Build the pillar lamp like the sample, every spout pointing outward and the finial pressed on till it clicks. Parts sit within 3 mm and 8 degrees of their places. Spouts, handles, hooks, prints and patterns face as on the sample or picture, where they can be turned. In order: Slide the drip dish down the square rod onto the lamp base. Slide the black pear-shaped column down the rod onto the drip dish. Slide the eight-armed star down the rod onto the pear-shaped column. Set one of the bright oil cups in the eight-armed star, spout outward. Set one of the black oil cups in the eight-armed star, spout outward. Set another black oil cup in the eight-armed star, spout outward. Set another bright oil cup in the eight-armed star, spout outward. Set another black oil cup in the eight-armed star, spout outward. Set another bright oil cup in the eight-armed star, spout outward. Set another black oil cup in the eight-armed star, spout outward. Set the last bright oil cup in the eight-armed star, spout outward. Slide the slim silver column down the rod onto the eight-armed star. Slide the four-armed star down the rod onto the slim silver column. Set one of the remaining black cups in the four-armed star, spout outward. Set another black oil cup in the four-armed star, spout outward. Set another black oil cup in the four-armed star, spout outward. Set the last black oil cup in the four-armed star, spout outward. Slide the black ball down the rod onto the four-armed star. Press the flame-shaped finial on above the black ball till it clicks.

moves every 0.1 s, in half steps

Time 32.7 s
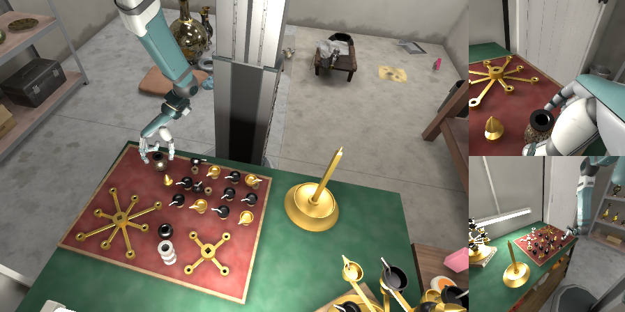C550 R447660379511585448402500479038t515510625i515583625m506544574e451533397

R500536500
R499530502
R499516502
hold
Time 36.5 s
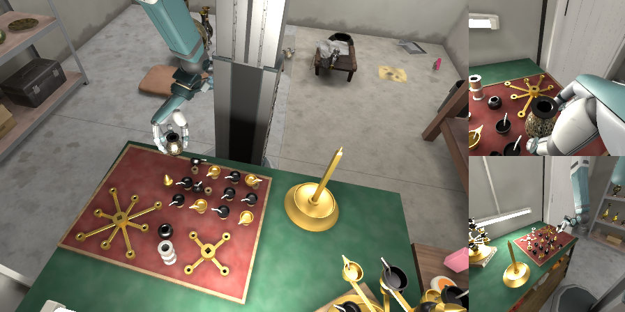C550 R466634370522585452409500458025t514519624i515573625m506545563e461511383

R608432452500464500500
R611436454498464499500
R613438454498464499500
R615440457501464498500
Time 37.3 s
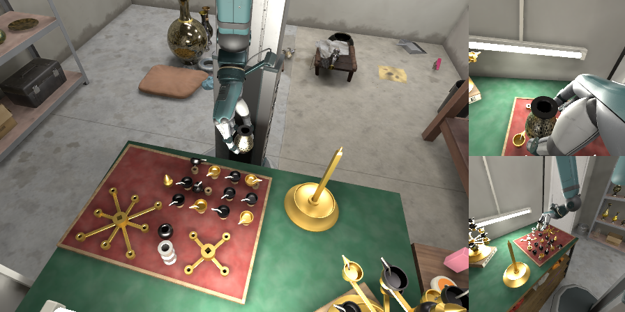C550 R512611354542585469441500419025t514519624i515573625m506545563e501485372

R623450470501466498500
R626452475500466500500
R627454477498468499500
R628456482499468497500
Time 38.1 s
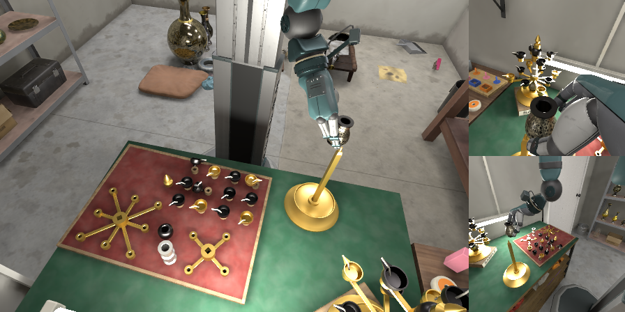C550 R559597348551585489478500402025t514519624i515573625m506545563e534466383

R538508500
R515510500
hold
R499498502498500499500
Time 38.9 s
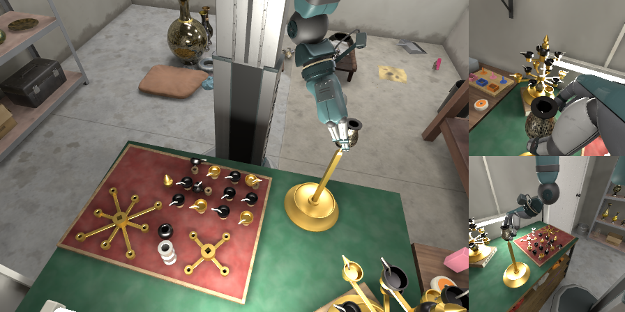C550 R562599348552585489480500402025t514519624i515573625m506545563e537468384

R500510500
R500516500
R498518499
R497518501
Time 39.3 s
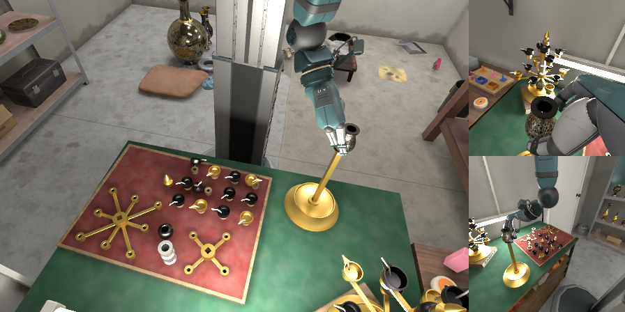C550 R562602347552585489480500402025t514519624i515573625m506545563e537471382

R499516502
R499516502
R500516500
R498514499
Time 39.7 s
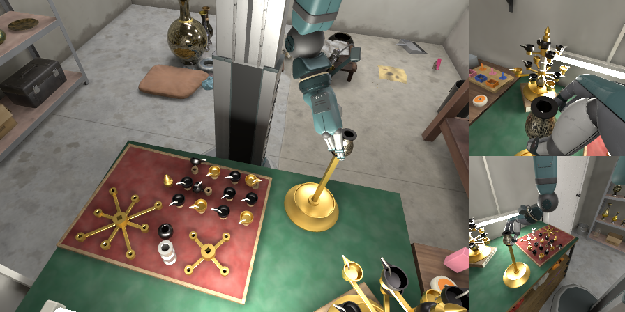C550 R562606347552585489480500402025t514519624i515573625m506545563e538475381

R497514501
hold
R499502502
hold
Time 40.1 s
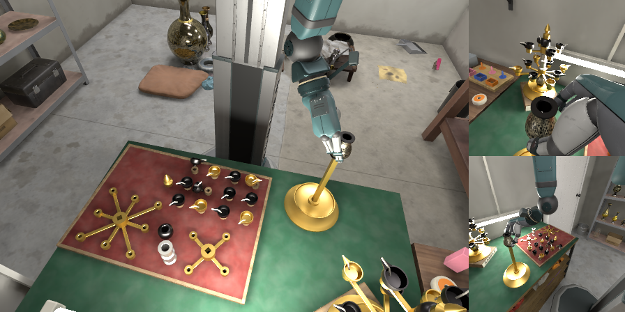C550 R562608347552585489480500402025t514519624i515573625m506545563e538477381

hold
R499510502
R499526502
R500548500
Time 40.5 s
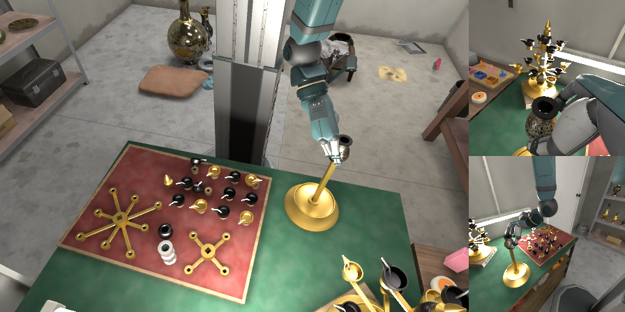C550 R562612348552585489480500402025t514519624i515573625m506545563e539480380

R500564500
R498572499
R497572501
R497572501
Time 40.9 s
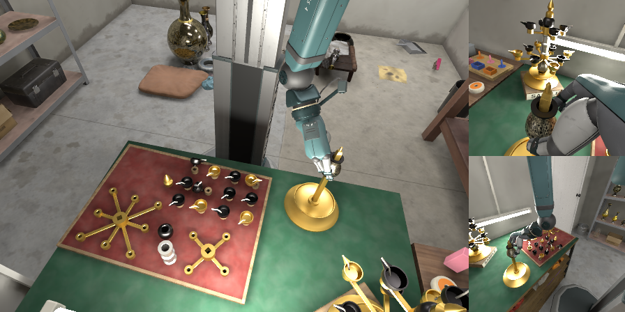C550 R562625347552585489480500402025t514519624i515573625m506545563e540494378

R497574501
R498574499
R497574501
R497572501
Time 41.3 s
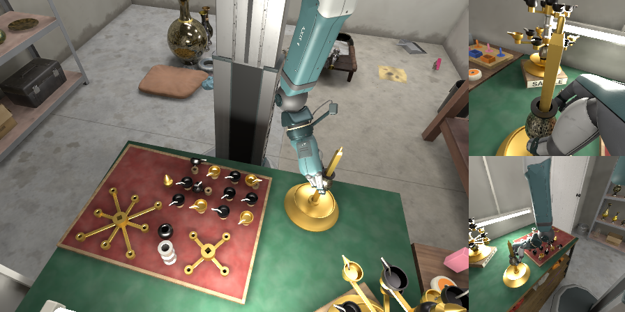C550 R562643347552585490480500402025t514519624i515573625m506545563e540510378

R497570501
R498562499
R497552501
R497536501
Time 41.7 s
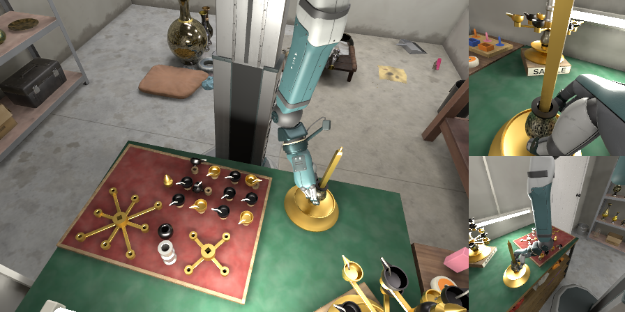C550 R562654347552585489480500402025t514519624i515573625m506545563e538524380

R497524501
hold
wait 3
R500500500t502512498i502489498
Rt501500500i500499500
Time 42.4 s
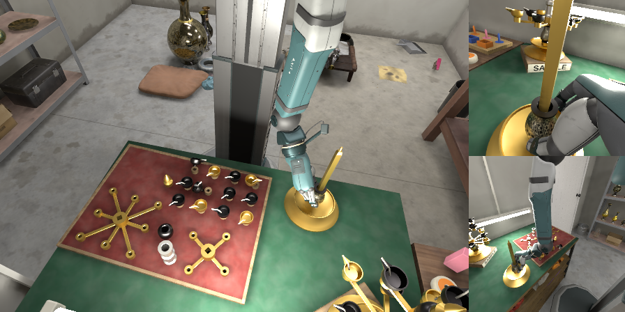C550 R562658347552585489480500402025t515519624i515573625m506545563e538527381

Rt500498500i500502500
Rt500496500i500504500
Rt500491500i500509500m500499503
Ri500509500m500500506
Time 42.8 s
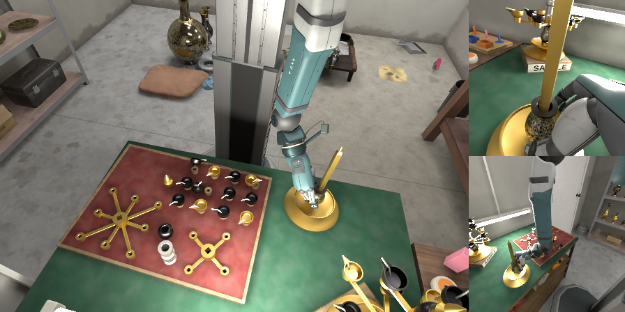C550 R562658347552585489480500402035t515512625i515580625m506544565e538527381

Rt500495500i500506500m500498507
Rt500499500i500501500m500500506
R495498503m500500505
R486492504500502500500
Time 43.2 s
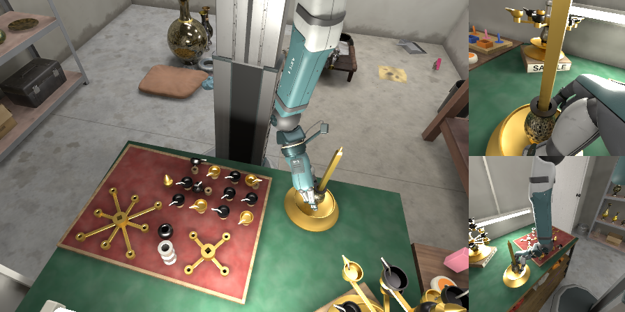C550 R562657348552585489480500402039t515510624i515583625m506544572e538527381

R473482506500504500500m500500502
R460470508500508500500m500500501
R451462510500510500500m500500501
R448460511500512500500
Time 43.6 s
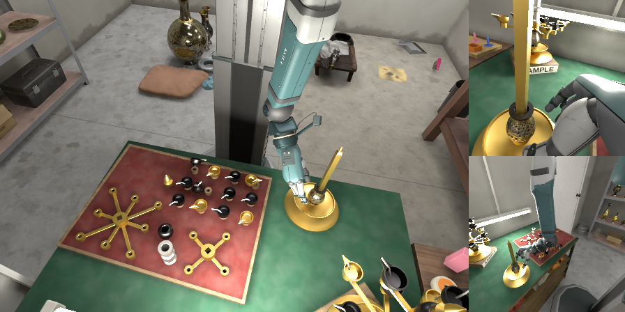C550 R555652349551585487475500403039t515510624i515583625m506544574e535522378

R455464509500510500500
R468474507500506500500
R482486505500504500500
R493494502
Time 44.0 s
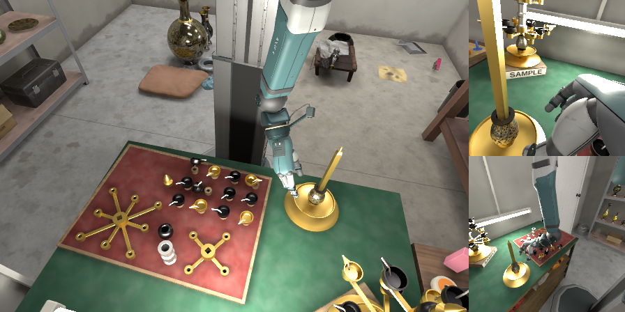C550 R548646351551585484470500405039t515510624i515583625m506544574e531517376

hold
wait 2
R489494496502502501500t500501500i500498500
R473486493502506501500t501509499i501491499m500500498
R444482484499514502500t500502500i500498500m499500500
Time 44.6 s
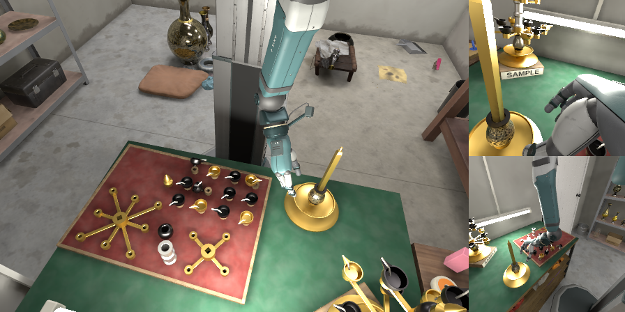C550 R545645350550585483468500405035t515512624i515580625m506544574e529515375

R416484475499520502500t500511499i501490499m500500498
R391488472501526503500t499500500i500502500m500500501
R376490469501530503500t500499500i500502500
R369492471501532503500
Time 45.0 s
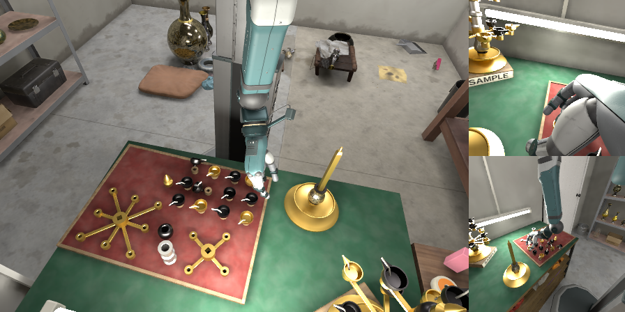C550 R525642344545586475452500412029t515516624i515578625m506544574e514512371

R367496475501530503500
R364500478503530503500
R364502480503530503500
R363504483501530503500
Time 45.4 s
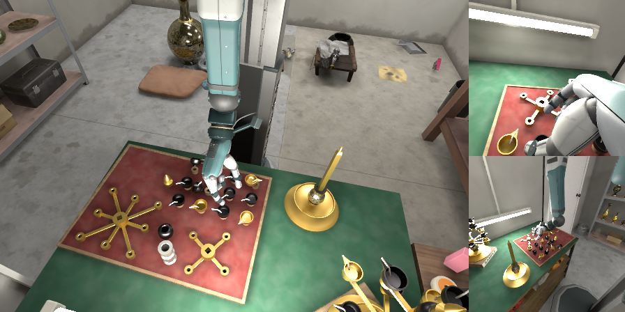C550 R499642339538587468435501424032t515514624i515579625m506544574e494510372

R361506487501528504500
R361508489503528505500
R364512492503526503500
R363514496503526503500
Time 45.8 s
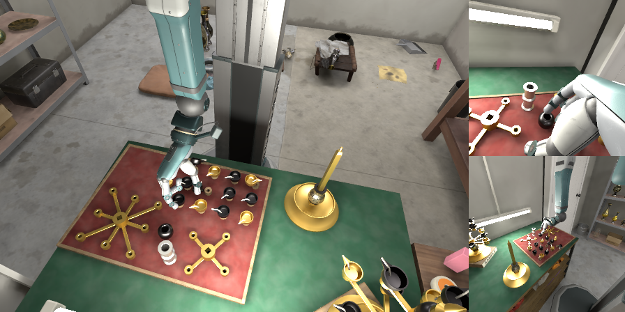C550 R474644336530588463423500437032t515514624i515579625m506544574e477511376

R363516501503526503500
R362520504503524503500
R365522507501524503500
R377524509501520503500
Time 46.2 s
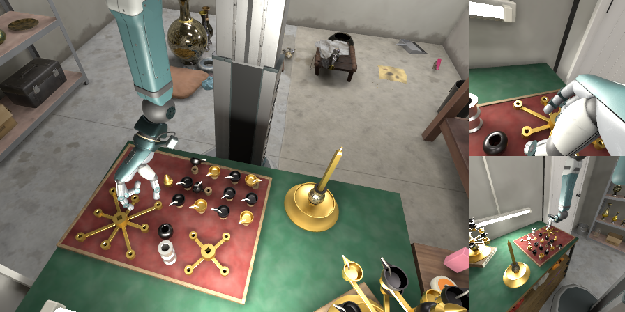C550 R444648335522589460412500453032t515514624i515579625m506544574e463516383

R392522510502518501500
R419518510502512501500
R447512508501508503500
R475506507
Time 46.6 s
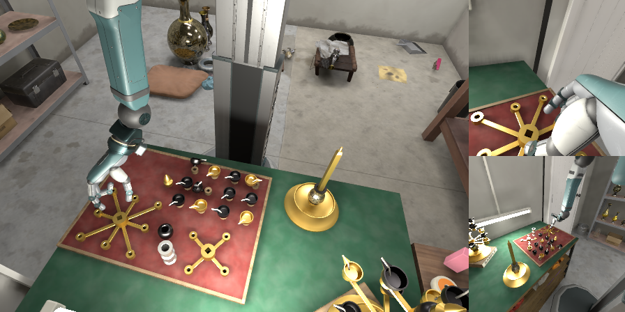C550 R427652337518590459408500461032t515514624i515579625m506544574e456521389

R489502503
hold
hold
R504506495
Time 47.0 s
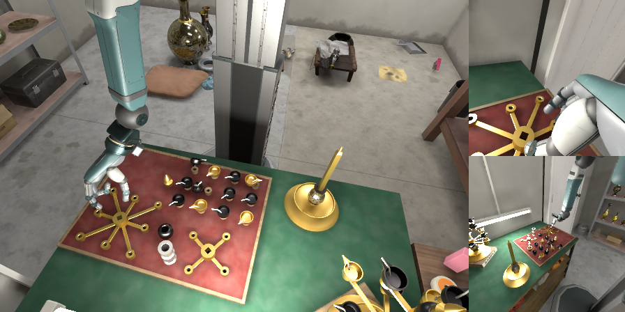C550 R426652337517590459408500462032t515514624i515579625m506544574e455521389

R506516487500498500500
R510532480500496500500
R510544476500496500500
R508546482
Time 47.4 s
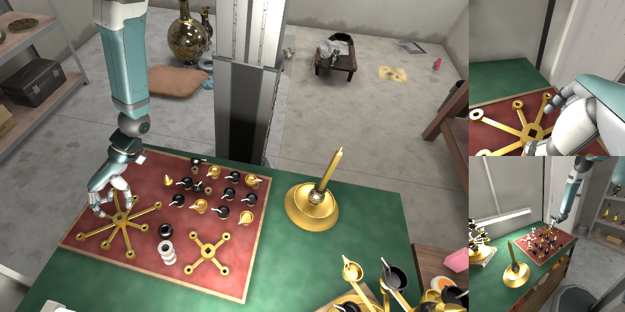C550 R427658333518590460409500460032t515514624i515579625m506544574e458528390

R503540490500498500500
R501532496
R502526501
R501516503
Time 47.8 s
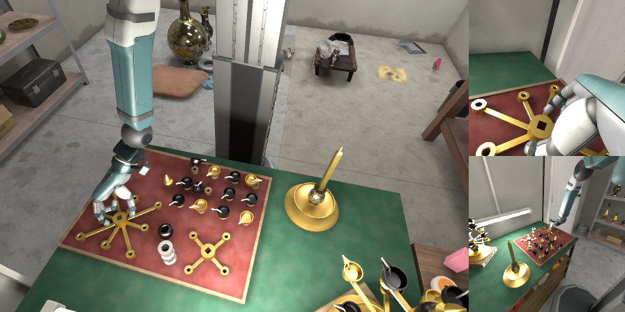C550 R428665332519590460409500459032t515514624i515579625m506544574e461537392

hold
R498500499
hold
Rt500505500i500495500
hold
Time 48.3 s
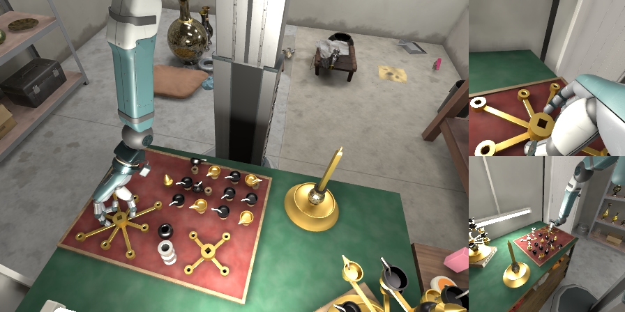C550 R428666332518590460409500459031t515515624i515578625m506544574e461538393

Rt500505500i500495500
Rt500504500i500495500
Rt500504500
Ri500496500
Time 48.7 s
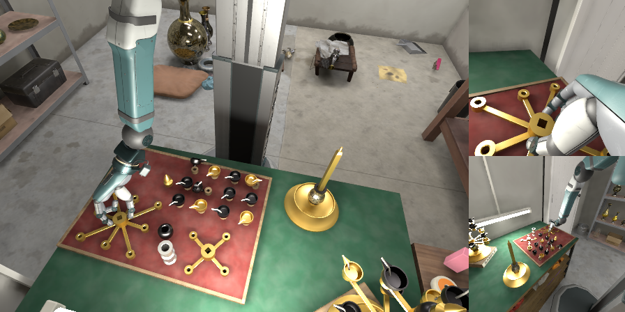C550 R428666332518590460409500459022t515521624i515572625m506544574e461538393

Rt500504500i500496500
Rt500499500i500496500
Rt499500500i499500500
Rt500510498i501490498m500500499
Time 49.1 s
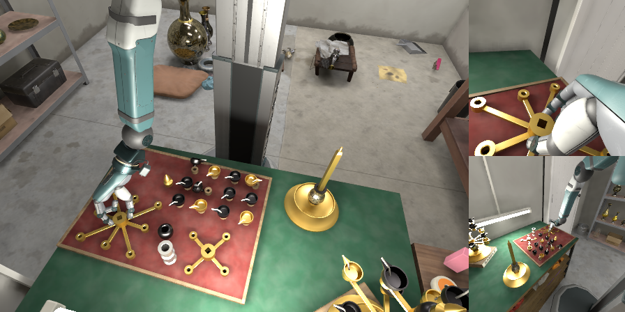C550 R428666332518590460409500459021t515521624i515570625m506544574e461538393

Rt502522495i503480494m500500497
Rt502529491i504472490
Rt502528491m500500497
R505498506496504499500t502529491i504472490m500500497
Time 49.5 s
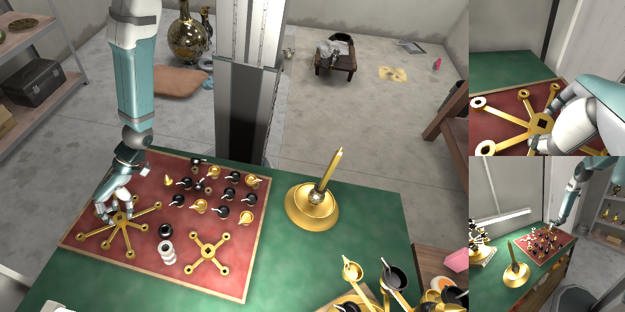C550 R428666332518590459409500459017t515524624i515568625m506544571e461538393

R508496509492508498500m500500497
R506498508487512496500m500500497
R503502505485514495500
R501502504489510496500m500500497
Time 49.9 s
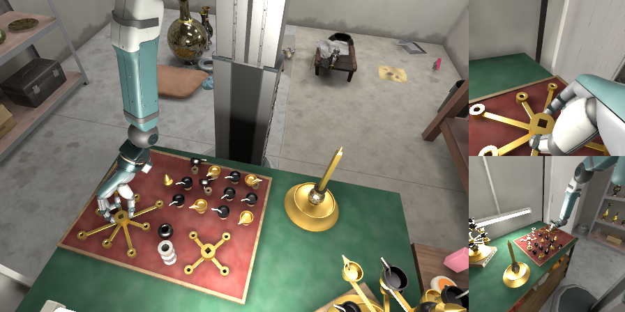C550 R429666333518585450406500466016t513525624i514569625m506544567e461539393

hold
Rt505527491i505471489m500500497
hold
hold
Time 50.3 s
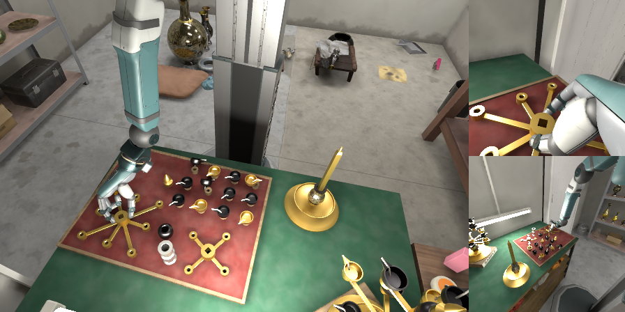C550 R429666333518584450406500467016t513525624i514569625m506544564e461539393

R499500502500500500500t506527491m500501498
hold
R499500504494504498500
R499500504489510496500
R499500504485512495500
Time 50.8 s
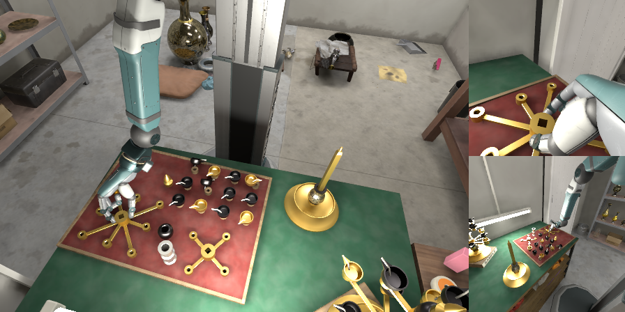C550 R429666333518583446405500469017t513525624i514569625m506545562e461540394

R499500504486510498500
R497500503490506499500
hold
R495498503498502499500
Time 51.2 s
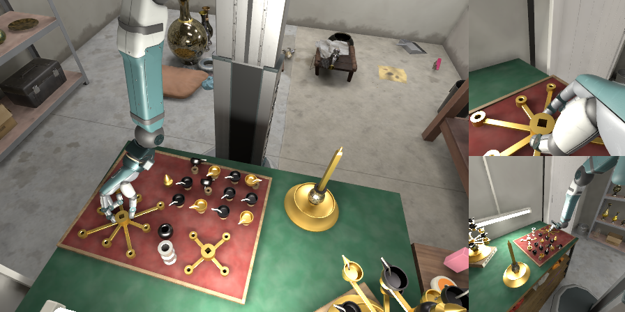C550 R430666333516578440404500474017t513525624i514569625m506545562e462542395

hold
hold
R497498501
hold
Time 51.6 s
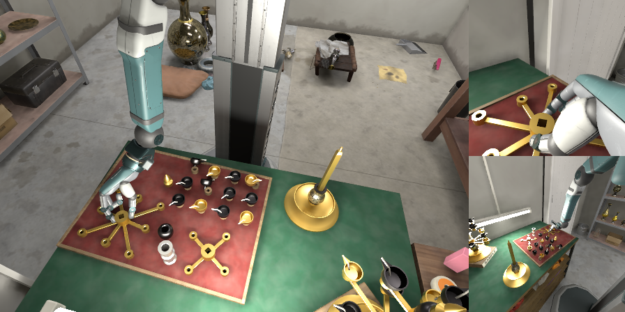C550 R429666333516578440403500474017t513525624i514569625m506545562e462542395

R497498501
hold
R497496501
R497496501t507527491
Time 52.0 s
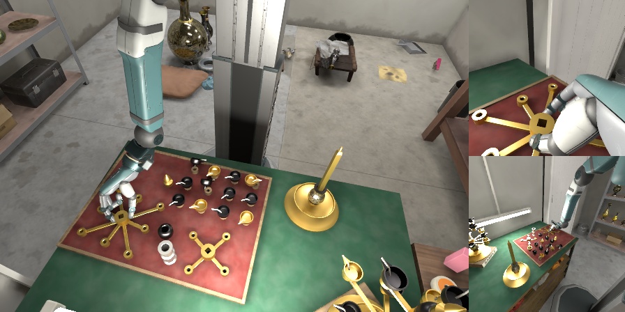C550 R429666333516578440403500474017t514525624i514569625m506545562e462542395

hold
hold
Rt503514496i502485496
Rt499500500i500500501
Rt499498500i500502500
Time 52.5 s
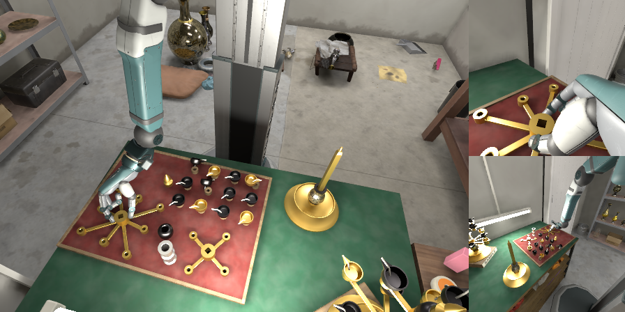C550 R429666333516578440403500474019t514523624i514570626m506545562e462542395

Rt500497500i500504500
Rt501494500i501507499m500499503
Rt501494500m500499507
Rt501496500i500503500m500498507
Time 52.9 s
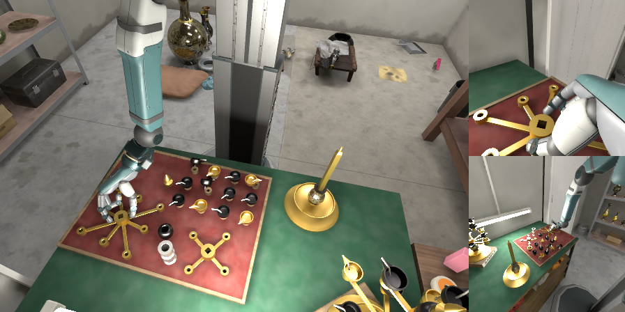C550 R429665333516578440403500474028t514517624i515577625m506543567e462542395

Rt501499500m500499507
R500502500504498501500t501501500i500499500m500500505
R498502499508494502500m500501504
R497500497511492504500
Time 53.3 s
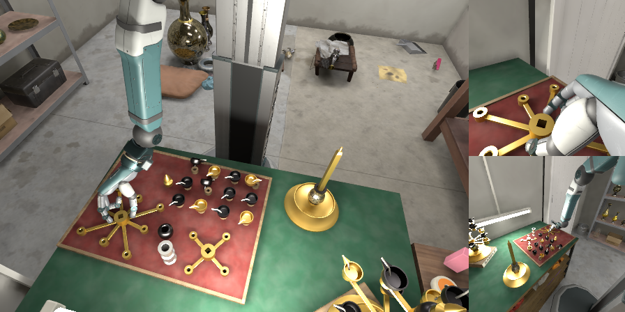C550 R428666333516580443404500472027t515518624i515576625m506543573e462541394

R497500497511492504500
R499500497510494503500
R500500500
hold
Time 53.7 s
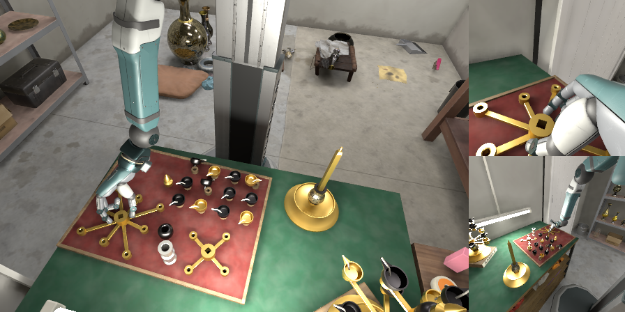C550 R428666333517584448405500468027t515518624i515576625m506544574e461540394

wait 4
R502502501
hold
R503502499500500500500
hold
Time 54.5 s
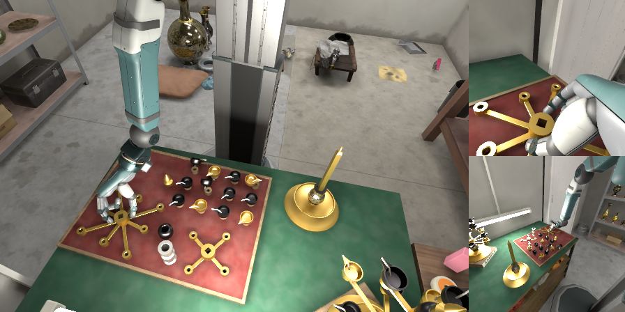C550 R428666333517584448405500468027t515518624i515576625m506544574e461540394

hold
Rt499504500i500495500
hold
hold
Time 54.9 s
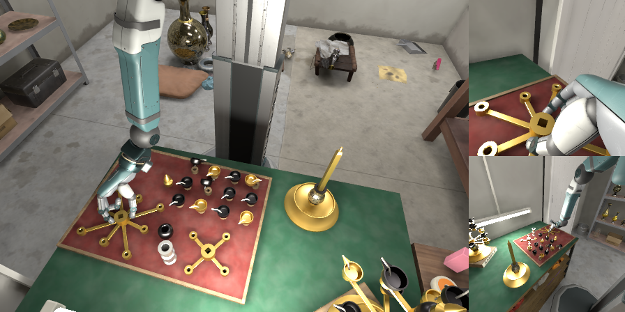C550 R429666333518584448405500468023t516520624i515572625m506544574e461540394

R497500501t499504500i500496500
Rt499504500i500496500
Rt499504500i500495500
R500500500t500504499
Rt501514497i502487497m500500498
Rt501522493i503479493m500500497
Rt501514497i502486496m500500497
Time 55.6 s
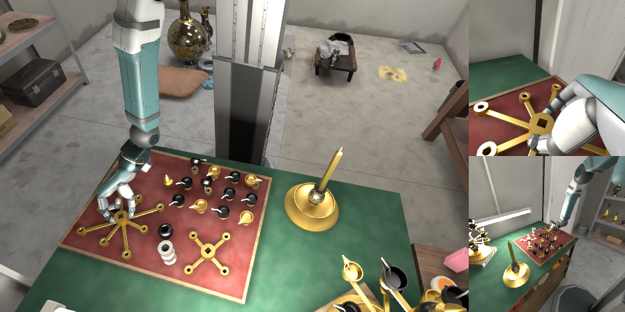C550 R429666333517584448405500468017t516524624i516568625m506544572e461540394

Rt500510498i501490498m500500497
Rm500500497
Rm500500497
R500492500i501490497m500500497
R500482500
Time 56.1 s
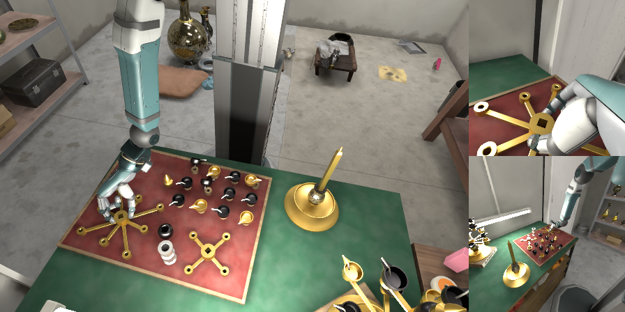C550 R429666333517584448405500468018t515524624i515569625m506544568e461540394

R500466500t501512497i501488497m500500497
R498450499t503515497i502487497m500500497
R500438500t503517496i502486496
R500442500t501512497i502489497m500501498
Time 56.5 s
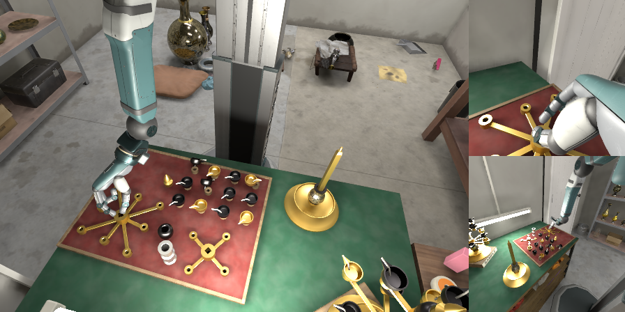C550 R428657333517583448405500469000t517537621i517556622m507544564e459530390

R501454498t500509497i501491497m500501499
R503472499t498492504i498508504m500500511
Rt498493504i498507504
Rt499496503
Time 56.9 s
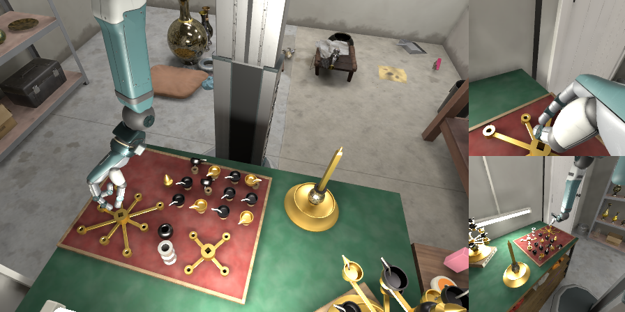C550 R428650333517584448405500468000t515536623i516558624m507543572e457522388

R500500500t500503501i500499501
Rt500505500i500496500
Rt500505500i500496500
Rt500504500i501495500
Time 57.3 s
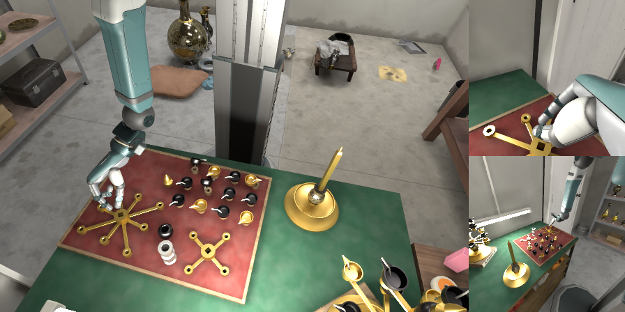C550 R428650333517584448405500468000t515539624i516556625m507544574e457522388

Rt500504500i501496500
Rt500485500i499513500
Rt500475500i499524500
hold
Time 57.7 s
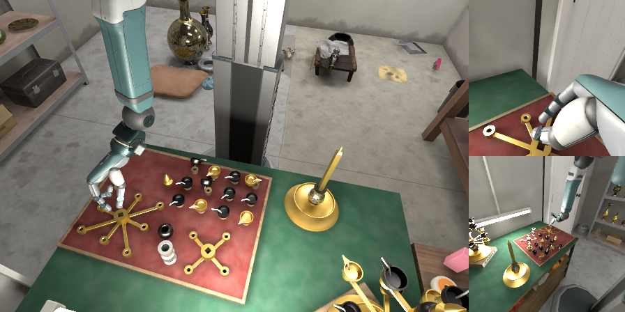C550 R428650333517584448405500468010t515529625i516565626m507544575e457522388

hold
hold
Rt500498500
hold
